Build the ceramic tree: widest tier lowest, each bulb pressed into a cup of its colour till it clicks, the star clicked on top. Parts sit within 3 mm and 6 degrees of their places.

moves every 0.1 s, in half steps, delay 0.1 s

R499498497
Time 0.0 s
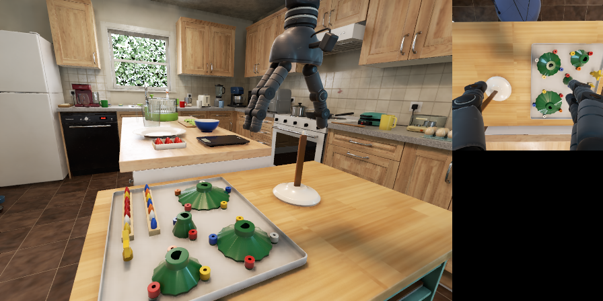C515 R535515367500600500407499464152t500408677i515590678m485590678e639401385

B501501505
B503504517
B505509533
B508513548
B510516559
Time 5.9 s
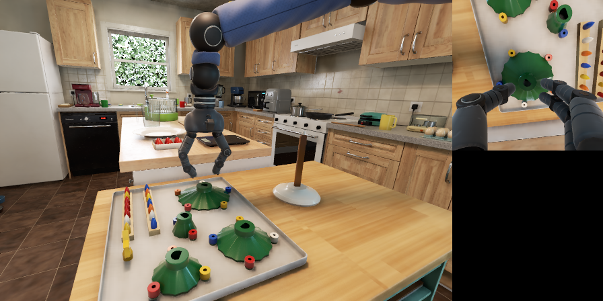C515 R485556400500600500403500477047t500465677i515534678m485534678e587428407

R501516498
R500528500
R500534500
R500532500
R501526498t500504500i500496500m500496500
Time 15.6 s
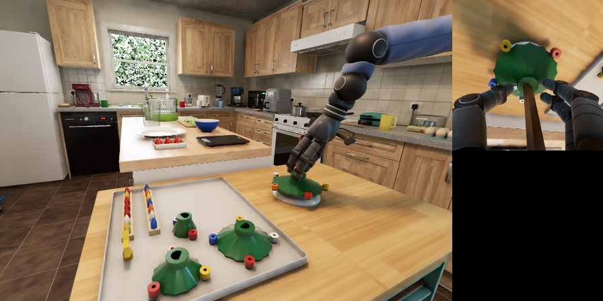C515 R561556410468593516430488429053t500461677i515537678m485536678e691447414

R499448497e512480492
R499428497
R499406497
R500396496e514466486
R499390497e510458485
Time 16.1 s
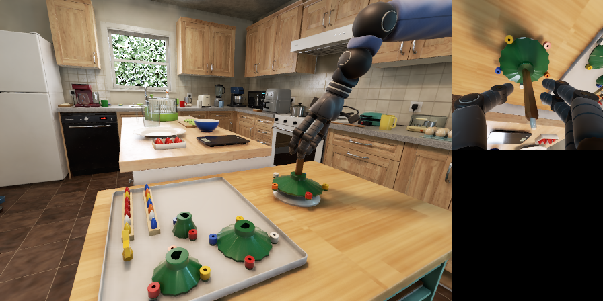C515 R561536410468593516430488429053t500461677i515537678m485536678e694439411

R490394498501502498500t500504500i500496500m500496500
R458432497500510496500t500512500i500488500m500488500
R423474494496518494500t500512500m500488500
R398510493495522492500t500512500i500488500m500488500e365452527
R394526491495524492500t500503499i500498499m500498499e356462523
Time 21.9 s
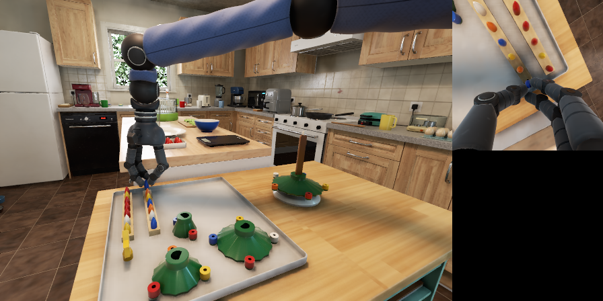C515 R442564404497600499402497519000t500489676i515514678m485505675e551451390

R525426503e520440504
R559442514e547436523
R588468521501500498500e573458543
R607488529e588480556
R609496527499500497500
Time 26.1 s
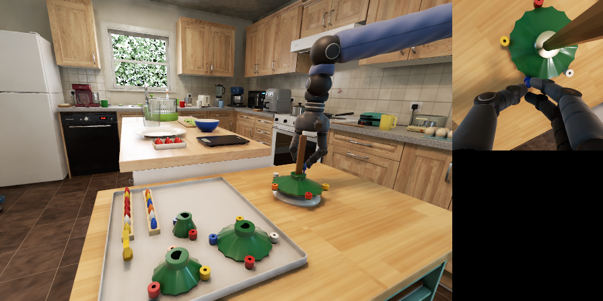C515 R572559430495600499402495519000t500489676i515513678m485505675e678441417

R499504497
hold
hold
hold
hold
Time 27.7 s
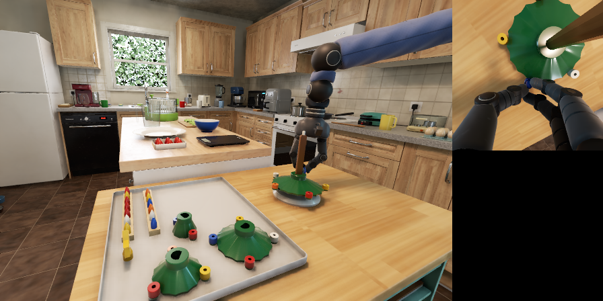C515 R572563430494600499402494520000t500491675i515514677m485501675e679444417

Rt500514493i500486495m500494497
R500512496t500505498i500495498m500498499e493498502
R499504497t500499500i500501500m500501500
R497498497t500498500i500502500m500502500
R497492497t500497500i500503500m500503500
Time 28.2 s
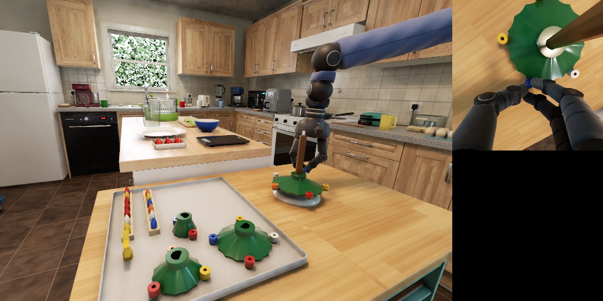C515 R572563430494600499402495519000t500489675i515515677m485502675e678443417

R497490497t500496500i500504500m500505500
Rt500491501i500507501m500513502
Rt500491501i500505501m500513503
Rt500494501i500501501m500511503
Ri500498501
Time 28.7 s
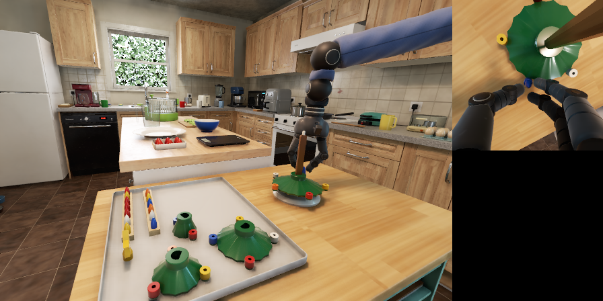C515 R572562430495600499402495519016t500480676i515522678m485515677e678442417

Ri500498500m500503501
hold
hold
R501486496m500501500
R499472497
R490452494
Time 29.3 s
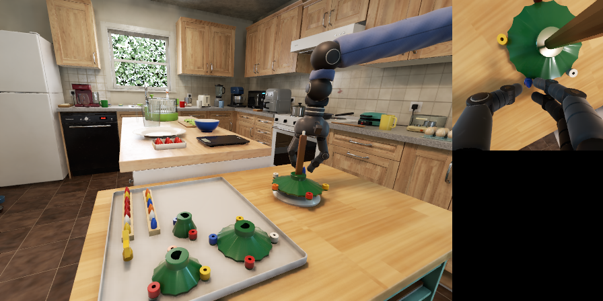C515 R572560430494600499402495519018t500479676i515520678m485519678e679441417

R476438491
R442446484e448468506
R411464474e410466512
R394478470501500498500e398474514
R394484470e395482511
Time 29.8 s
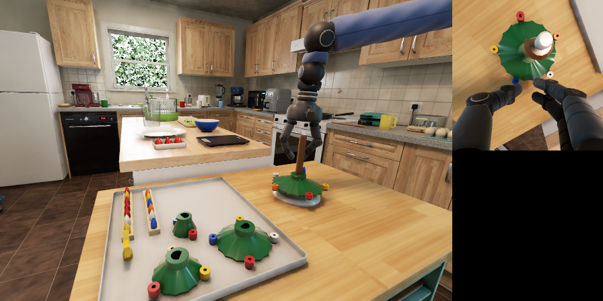C515 R557549426495600499402495519018t500479676i515520678m485519678e662433418

R394488470e398488508
R394492470e395492504
R396500468e394498502
R394502470e396502498
R394504470e395504494
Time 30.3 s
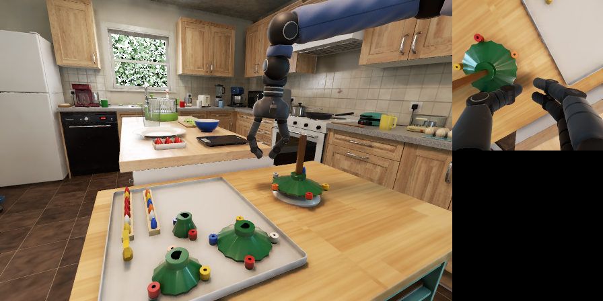C515 R529548418496600499402496519018t500479676i515520678m485519678e633430419

R394508470500500500500
R394510470
R395510468
R396508470e397510477
R396510470
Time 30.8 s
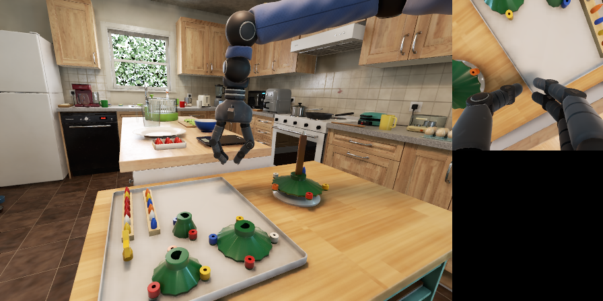C515 R499551411496600498402497520018t500479676i515520678m485519678e603432414

R395510468
R395510468502500501500
R396508470e396520459
R396508470e398518454
R398508469e401522451
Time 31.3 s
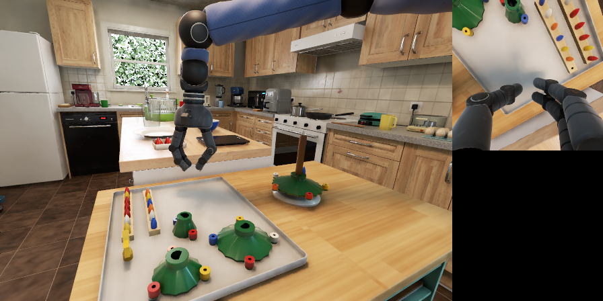C515 R471554403497600499402497519018t500479676i515520678m485519678e575436404

R404510471e404524448
R417508476
R436508482
R456512485
R470514488
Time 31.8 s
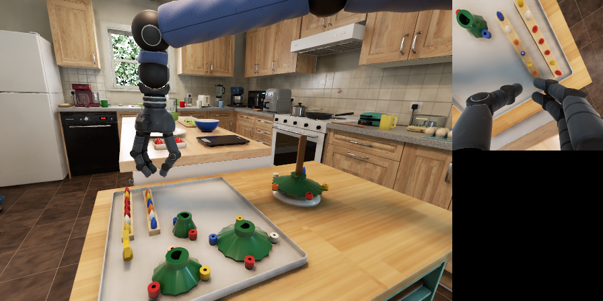C515 R448557397497600499402497519018t500479676i515520678m485519678e556441392

R483518493
R495520496
R499518497500500500500
R499512497
hold
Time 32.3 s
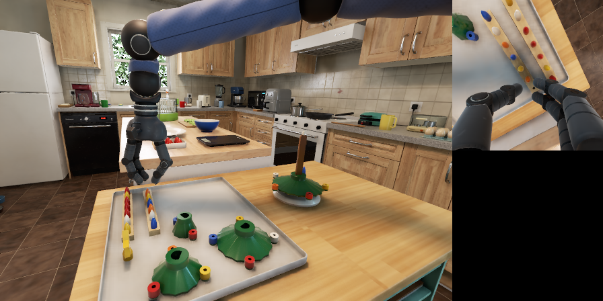C515 R445563396497600499402497519018t500479676i515520678m485519678e553445391

hold
hold
R501498496
hold
hold
hold
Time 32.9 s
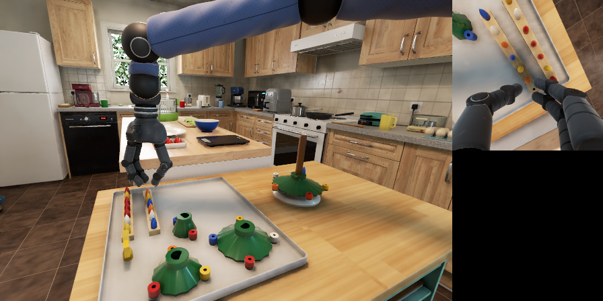C515 R445563396497600499402497519018t500479676i515520678m485519678e553445391

R501504498
R501514498
R503522499
R501526498t500503500i500496500m500496500
R501524498t500504500i500495500m500495500
R501518496t500504500i500495500
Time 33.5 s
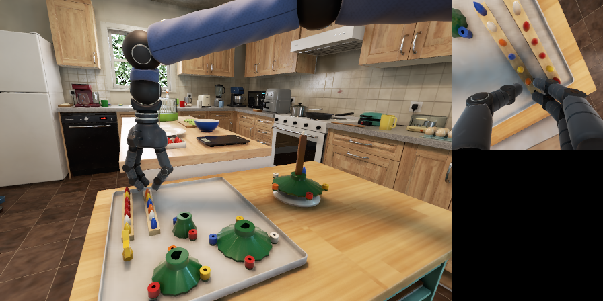C515 R445569397497600499402497519015t500480676i515518678m485518678e553449391

Rt500504500i500495500m500495500
Rt500504500i500495500m500495500
R501496498t500504500i500495500m500495500
Rt500504500i500499500m500495500
Rt500501500i500498499m500499500
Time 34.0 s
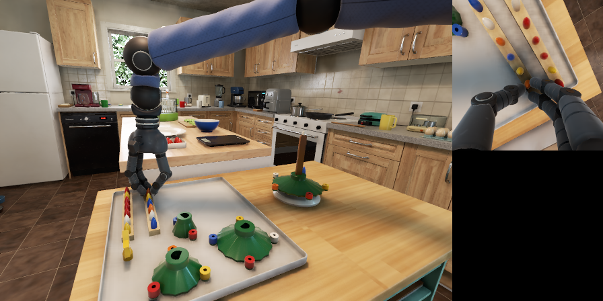C515 R445570396496600499402497519004t500485677i515513679m485511678e553450392

Rt500503499i500495498m500498499
Rt500506497i500492497m500496498
Rt500508496i500490496m500495497
hold
Rt500508497i500490496m500497499
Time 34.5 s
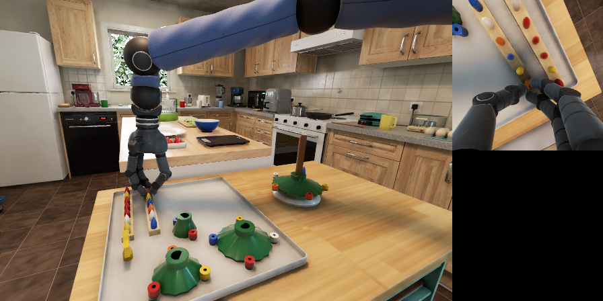C515 R445570397496600499402497519000t500488676i515513678m485505676e553450392

hold
R499488497e492496493
R500480496e494492493
R500468496e496488494
R501460496t500504498i500491497m500501500e500484496
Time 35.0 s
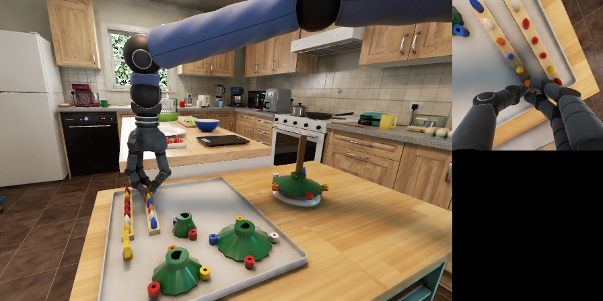C515 R445568396496600499402497519000t500488676i515513678m485504675e553447391

R510440497500498500500t500501500i500493498m500503502e505468498
R522428500501494498500
R555440502501484498500t500503499m500502501
R588464504501474498500
R607482507501470498500
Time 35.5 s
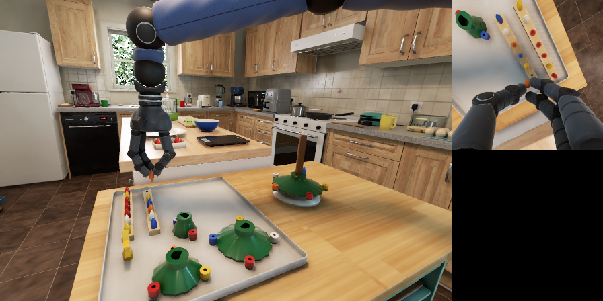C515 R454554397497600499401497511000t500487676i515512679m485506677e565435397

R609490508501468498500t500505498i500493497m500499499e584472543
R610496504501468496500t500506498i500492497e584470537
R608492503501468496500t500507497m500498499e585476535
R608492503501468498500t500507497i500491496m500498499e588480534
R609494508501468498500t500508497i500490496m500497499e587482530
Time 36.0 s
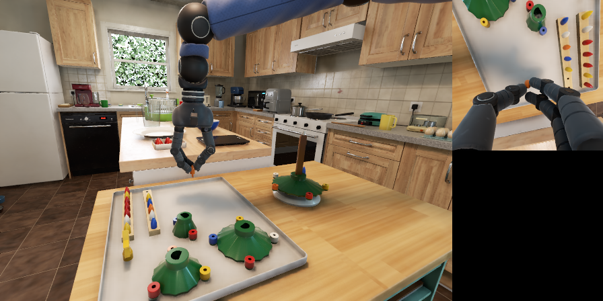C515 R483552399498600501402498481000t500488676i515512679m485505676e590427408

R609494508501468498500e589484526
R607492505501470496500i500489496e588486523
R607492505501470496500e589486519
R607492505501468498500e592488516
R606494504501468498500e593492515
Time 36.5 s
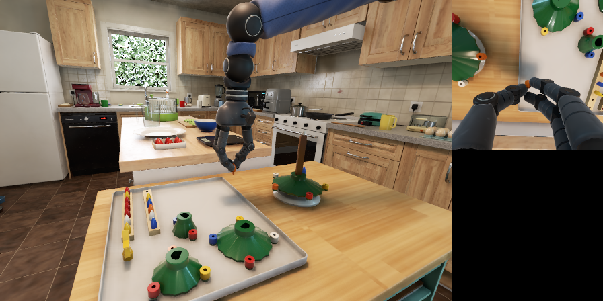C515 R512551401498600502411499453000t500488676i515512679m485503675e616421414

R599494504501472498500e590494511
R582496504501476498500
R563498503501482498500
R547502501501486498500
R535510499501490498500t500505498i500490496m500501501
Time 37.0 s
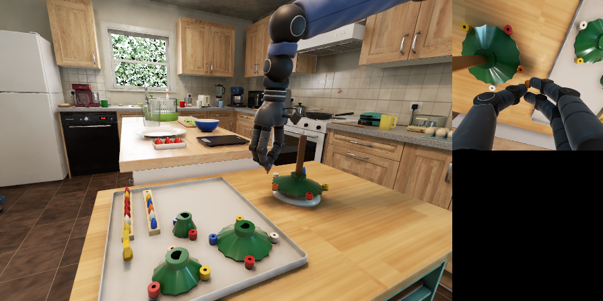C515 R535550403497600503424500435000t500488676i515512679m485503675e636421416

R520516499501494498500t500502499i500492497m500503501
R505520498
R499518497
R499512497
hold
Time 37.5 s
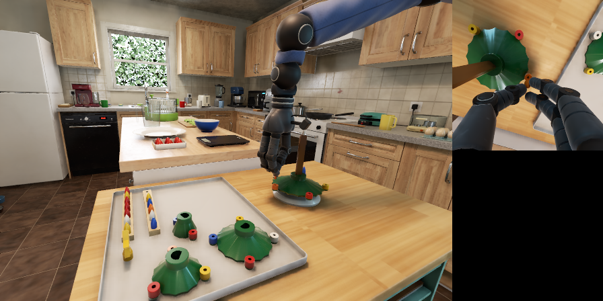C515 R538555404498600503427501432000t500487676i515512679m485506676e637424417

hold
hold
hold
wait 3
R501502496497500501500
R501508496494500500500e513526510
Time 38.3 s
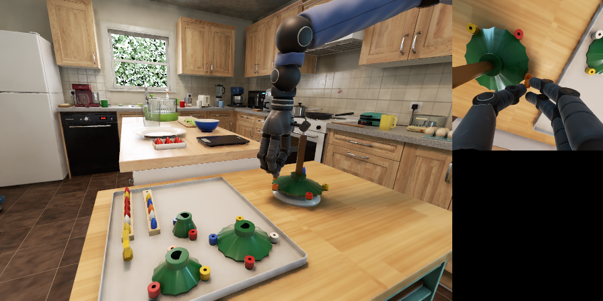C515 R538556404498600502427500432000t500487676i515512679m485506676e637424417

R501510496492500499500e514542514
R501510496493500502500e513540511
R501508498496500500500e510524508
R499506497
R497502497
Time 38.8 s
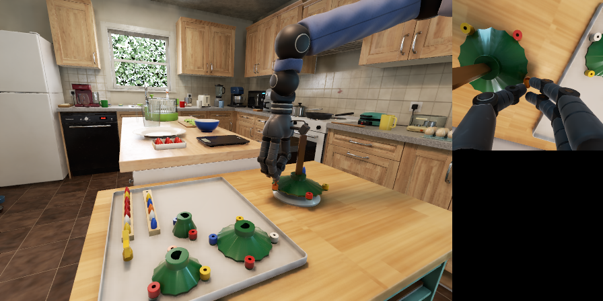C515 R539559403498600497427496432000t500487676i515512679m485506676e639431419

R499502497
hold
hold
Rt500505499i500492497m500499500
Rt500506498i500491496
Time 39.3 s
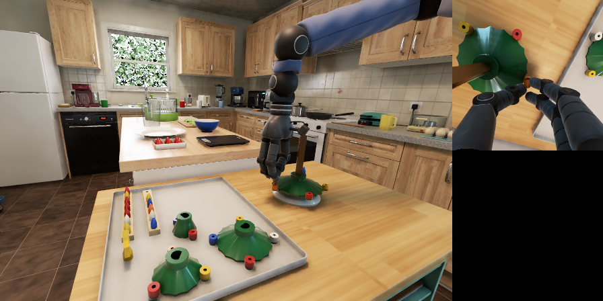C515 R538559403498600497427496432000t500487676i515512679m485506676e639431419

Ri500490496m500498499
Rt500507497m500497499
Rt500508497i500489496m500497499
Ri500488495m500497499
Rt500510496i500487495m500497499
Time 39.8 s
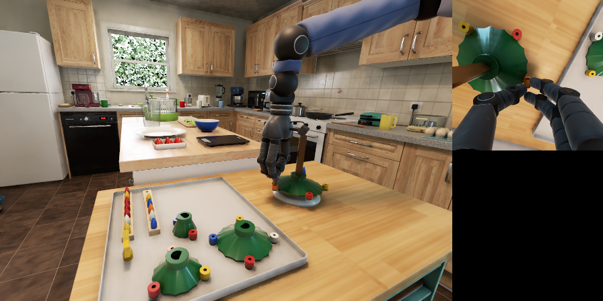C515 R538559403498600497427496432000t500488676i515512679m485503675e639431419

R501502496t500516492i500482491m500492496
R501506496t500519490i500479490m500490495
R503510499t500519491i500478490
R503512499
R503518497
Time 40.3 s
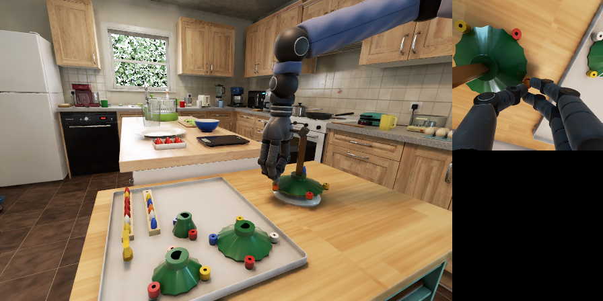C515 R539561404498600497427496432000t500489675i515512679m485500674e639432420

R501524496
R501526496t500519490i500480491
R503528497
R503528497
Rt500514494i500483494m500494497
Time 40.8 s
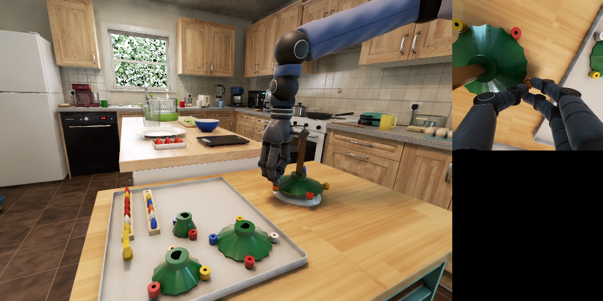C515 R539562404498600497427496432000t500491674i515513678m485500674e639433420

R501520496t500505498i500493498m500498499
R500512496t500499500i500500501m500501500
R499504497t500498500i500502500m500502500
R497498497t500497500i500503500m500503500
R498494495t500497500i500503499m500505500
Rt500492501i500505499m500513502
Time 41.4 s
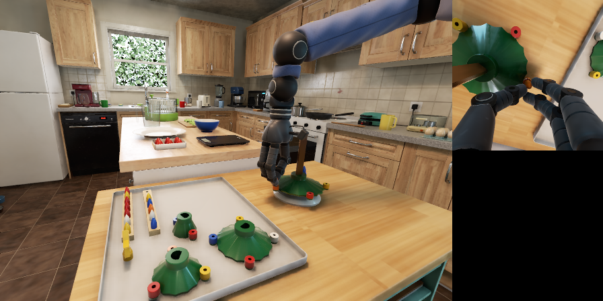C515 R539562404498600496427496432000t500487674i515517679m485503674e638433420

Rt500490502i500504500m500514503
Rt500492502i500502500m500512503
Rt500498501m500507502
Rt500501501i500499500
Rm500502501
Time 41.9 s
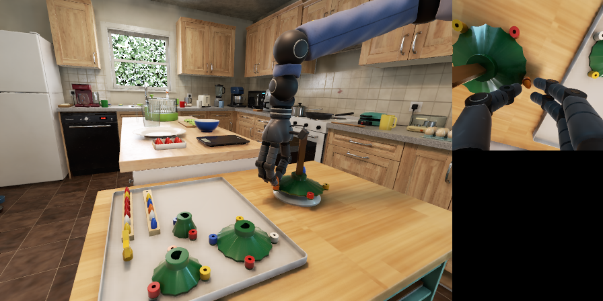C515 R539562403498600497427496432018t500478676i515520678m485518677e639433420

hold
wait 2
R503494499
R503490497498500499500
R503490497
R503492499497500501500e507496498
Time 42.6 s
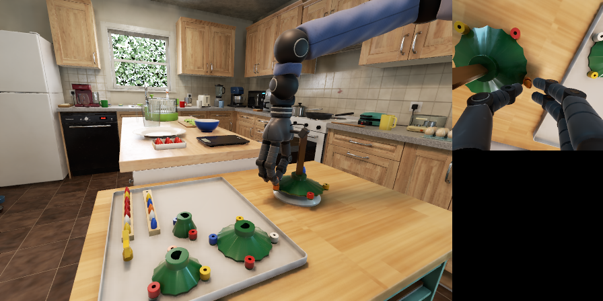C515 R539561403498600496427496432018t500479677i515519678m485519678e640433420

R503494499e503500499
hold
R501498496
Rt500505500i500496500m500496500
Ri500495500m500495500
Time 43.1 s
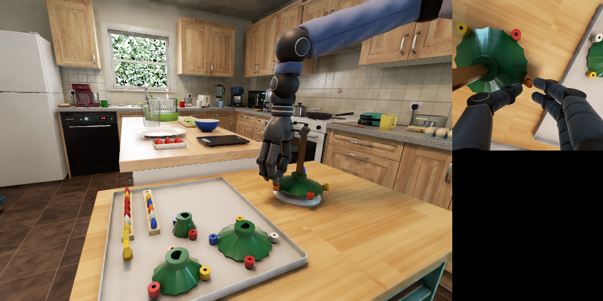C515 R539560404498600495427495432016t500480677i515519678m485519678e641432420

Rt500505500i500495500m500495500
Rt500505500i500495500m500495500
Rt500505500i500495500m500495500
Rt500505500i500495500m500495500
Rt500500499i500500499m500495500
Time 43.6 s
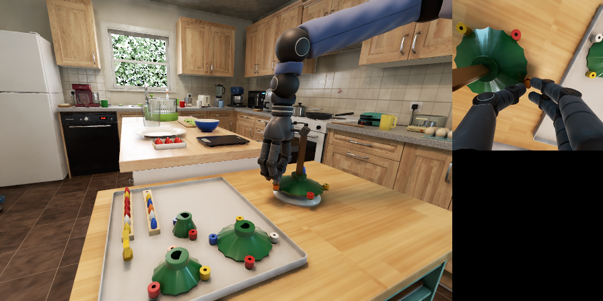C515 R540560403498600495427495432003t500487677i515513679m485511678e641432420

Rt500503499i500497499m500499500
Rt500507497i500494497m500497498
Rt500510496i500491497m500496497
Rt500510496i500491497m500495498
Ri500490496
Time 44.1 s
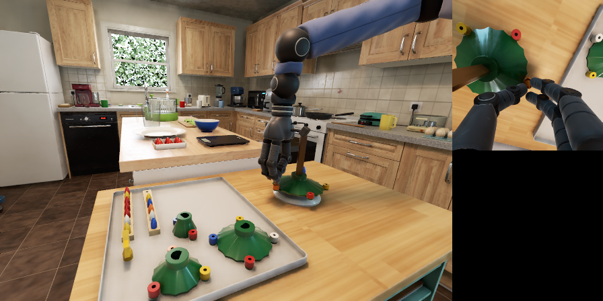C515 R540560403498600495427495432000t500489676i515514678m485506676e641432420

Rm500498499
Ri500489496
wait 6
R501498498498500499500
R501498498496500500500
R502498501495500502500
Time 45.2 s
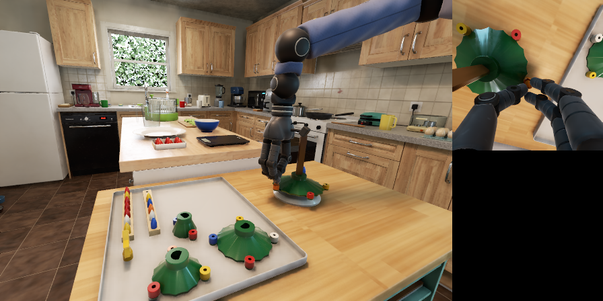C515 R540560403498600494427494432000t500489676i515514678m485504675e641432420

R502498501495500502500
hold
R499498497497500501500
hold
hold
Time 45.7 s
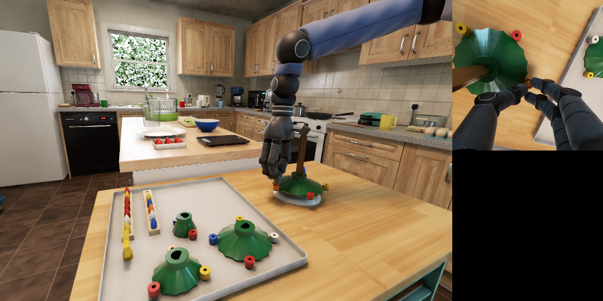C515 R540560404497599490427491432000t500490676i515514678m485504675e643434420

hold
R501498498t500513494i500484494m500495498
R503500499t500519491i500479491m500490496
R503504499
R503510497t500518491m500491496
R503518497i500478490
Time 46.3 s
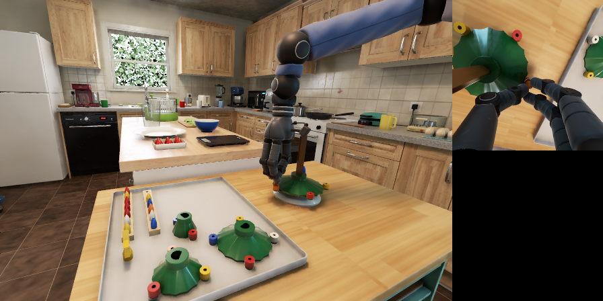C515 R540561404496599490427490432000t500491676i515514678m485502675e644434420

R503526497
R503528497t500519490i500480492
R503528497
R504524495
Rt500514493i500484495m500494497
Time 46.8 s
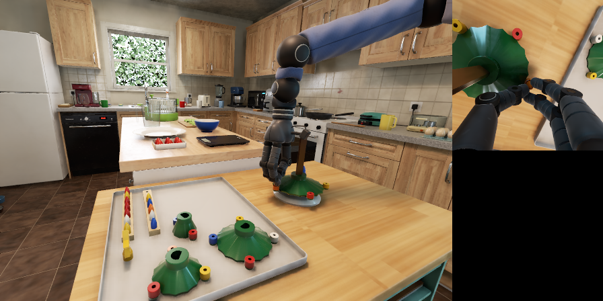C515 R540563404496599490427490432000t500492675i515515678m485502675e643436421

R501514496t500505498i500494499m500498499
R501506496t500499500i500500501m500501500
R500498496t500498500i500502500m500502500
R500492496t500497500i500503500m500503500e494494498
R498492495t500496500i500504499m500504500
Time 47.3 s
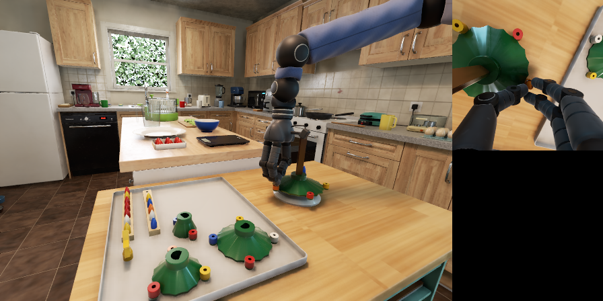C515 R540563404497599490427490432000t500489675i515517678m485504675e643435421

Rt500490501i500507500m500512502
Rt500490501i500504500m500513502
R501496498t500493501i500500501m500511502
Rt500498501i500498500m500506502
Rm500503501
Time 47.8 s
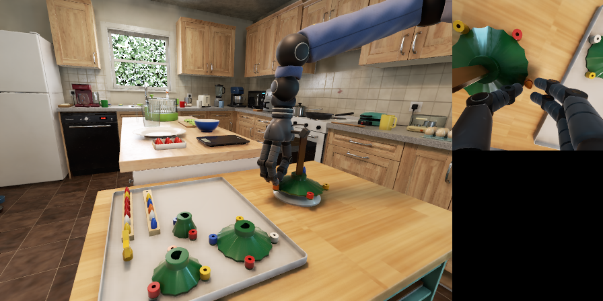C515 R540562404496599490427491432018t500479676i515521678m485518677e643434420

hold
Ri500499500
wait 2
R499486497
R499472497
R491454496502504501500
R475446492503508499500
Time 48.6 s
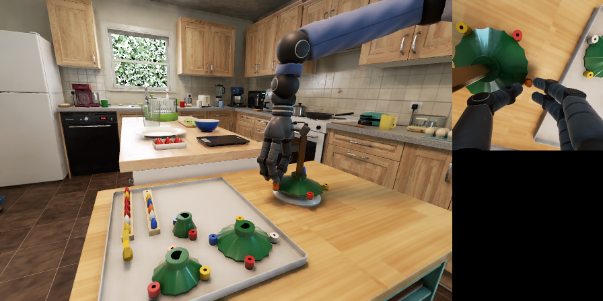C515 R540558404496599490427490433018t500479677i515520678m485519678e644432420

R443464486501516498500e446482494
R408488482501526498500e412496496
R392502480503530499500e399506495
R392504480503532499500e398510493
R395504478503532499500e401514490
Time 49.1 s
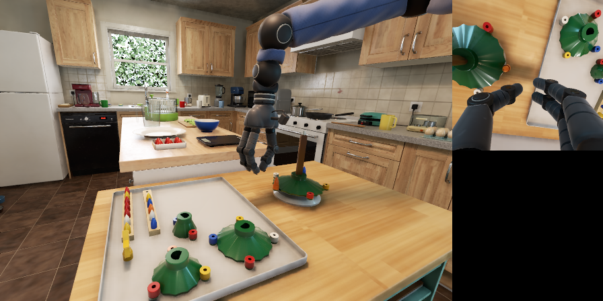C515 R519553401496600492414493449018t500479677i515520678m485519678e622430418

R395502478504532501500e401516485
R395504478504532501500e402516481
R395502478502532501500
R395504478503530499500
R394504480503530499500
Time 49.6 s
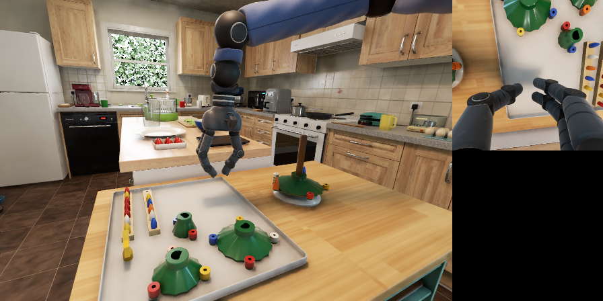C515 R491555396496600495403494477018t500479677i515520678m485519678e594434412

R395504478503532499500e400522464
R396504481504532500500e401518457
R398504480504530500500e404522454
R403504479502528501500
R422504485502524501500
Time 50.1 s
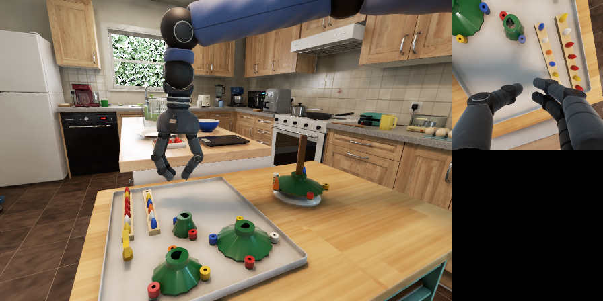C515 R462557391497600498400497505018t500479677i515520678m485519678e567439400

R440506488502518501500
R456508492502512501500
R469510492502510501500
R485516494
R494522498
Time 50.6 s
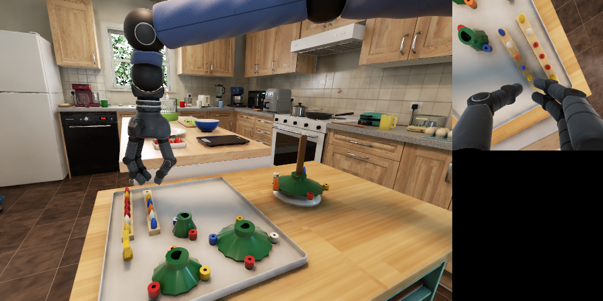C515 R449559389497600498402497519018t500479677i515520678m485519678e557444394

R501518498
R501510496
R500504496
hold
hold
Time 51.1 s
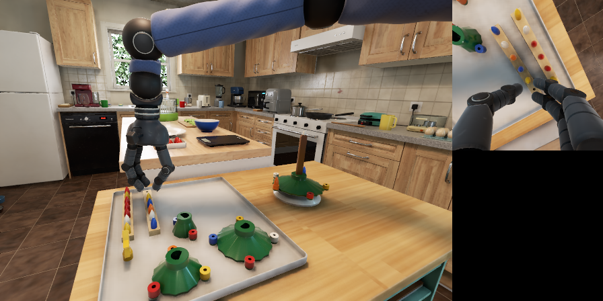C515 R449563389497600499402497519018t500479677i515520678m485519678e556446394

hold
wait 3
R500504500
R502512501e494510498
R502522501e491514496
R500524500t500505500i500495500m500496500
